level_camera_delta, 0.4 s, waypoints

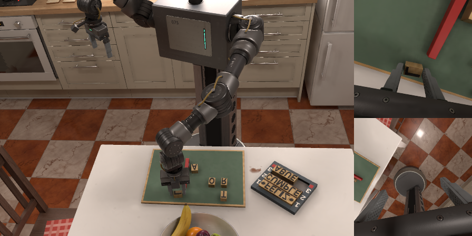R -407 808 1383, 0 100 0, -66 0 75, 110. L -121 1214 915, 0 100 0, 100 0 3, 41. Camera 1999, -7 66 74, 99 10 0

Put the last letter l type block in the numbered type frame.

R500500500 L501500500500500500490
